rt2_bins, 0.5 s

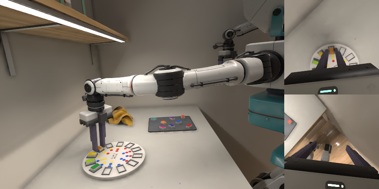R 407 -170 997, 0 0 -100, 0 -100 0, 128. L 422 696 813, 9 4 -99, 37 -93 0, 28. Camera -257 863 1165, 84 -49 -21, -52 -85 -8

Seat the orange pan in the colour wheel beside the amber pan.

0 128 128 128 128 128 128 0 132 103 147 126 131 120 199
